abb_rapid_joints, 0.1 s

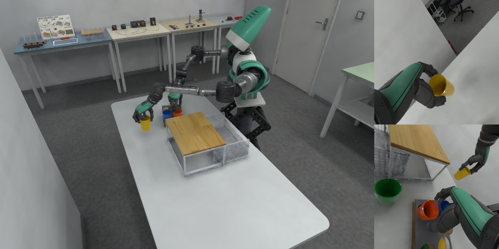R joints 95 5 -93 80 82 -50 13, 470 199 109, 2 2 -100, 41 91 3, 66, tips 15 6 124, 23 87 125, 6 86 125, -10 42 58, -22 41 52. L joints 109 57 -106 69 85 -55 23, 646 411 164, 1 0 -100, -99 -13 -1, 53, tips 15 -11 124, 24 -79 125, 6 -78 125, -10 -42 56, -22 -41 52. Torso joints 292. Base. Camera 400 1513 930, 1 -81 -59, -100 1 -2
T_ROB_R: MoveAbsJ [94.9,4.9,-92.6,80.4,82.5,-49.8,12.9], vmax, fine, tool0;
T_ROB_R: g_MoveTo 65.6;
T_ROB_R: Set_thumb [14.8,5.6,124.5];
T_ROB_R: Set_index [23.5,86.6,125.3];
T_ROB_R: Set_middle [6.2,85.7,125.2];
T_ROB_R: Set_ring [-10.3,41.8,57.7];
T_ROB_R: Set_little [-21.8,40.9,52.2];
T_ROB_L: MoveAbsJ [109.4,56.7,-105.5,69.5,84.6,-55.3,23.2], vmax, fine, tool0;
T_ROB_L: g_MoveTo 52.9;
T_ROB_L: Set_thumb [15.0,-11.0,124.2];
T_ROB_L: Set_index [23.7,-79.5,125.0];
T_ROB_L: Set_middle [6.2,-78.3,124.9];
T_ROB_L: Set_ring [-10.4,-41.7,56.5];
T_ROB_L: Set_little [-21.6,-40.8,51.6];
Set_torso [292.4];
Set_base [0.0,0.0,0.0];

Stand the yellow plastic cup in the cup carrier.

T_ROB_R: MoveAbsJ [98.6,11.8,-91.0,86.7,86.4,-52.4,11.8], vmax, fine, tool0;
T_ROB_R: g_MoveTo 70.1;
T_ROB_R: Set_thumb [14.8,3.3,124.4];
T_ROB_R: Set_index [23.4,89.1,125.2];
T_ROB_R: Set_middle [6.1,88.7,125.1];
T_ROB_R: Set_ring [-10.4,40.5,63.5];
T_ROB_R: Set_little [-21.4,39.7,56.2];
T_ROB_L: MoveAbsJ [111.0,58.1,-105.2,78.4,83.2,-56.5,26.0], vmax, fine, tool0;
T_ROB_L: g_MoveTo 38.4;
T_ROB_L: Set_thumb [15.2,-20.2,124.1];
T_ROB_L: Set_index [23.5,-74.1,125.1];
T_ROB_L: Set_middle [6.2,-74.2,124.1];
T_ROB_L: Set_ring [-10.2,-42.6,55.7];
T_ROB_L: Set_little [-21.3,-41.1,51.2];
Set_base [0.0,-0.1,0.0];
